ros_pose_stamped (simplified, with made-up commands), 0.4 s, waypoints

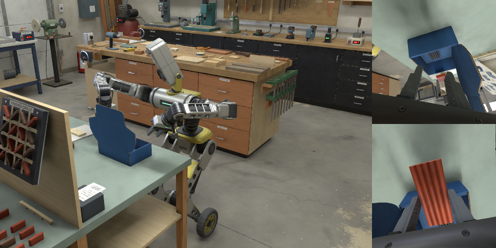R 459 -137 918, 0 0 -100, -100 3 0, 49. L 470 212 978, 0 -70 -71, 86 -36 35, 40. Base. Camera 1608 1257 1650, -74 -56 -37, -60 80 1
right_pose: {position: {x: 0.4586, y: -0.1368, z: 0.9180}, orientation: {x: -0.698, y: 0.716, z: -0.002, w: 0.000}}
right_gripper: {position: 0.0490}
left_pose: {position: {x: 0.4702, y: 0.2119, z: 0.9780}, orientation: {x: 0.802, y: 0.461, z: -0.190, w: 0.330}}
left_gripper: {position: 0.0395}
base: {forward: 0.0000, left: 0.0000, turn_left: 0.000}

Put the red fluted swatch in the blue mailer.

right_pose: {position: {x: 0.4587, y: 0.0032, z: 0.9076}, orientation: {x: -0.711, y: 0.704, z: 0.001, w: 0.000}}
right_gripper: {position: 0.0410}
left_pose: {position: {x: 0.4699, y: 0.2119, z: 0.9782}, orientation: {x: 0.802, y: 0.460, z: -0.190, w: 0.331}}
base: {forward: -0.0002, left: 0.0000, turn_left: 0.000}
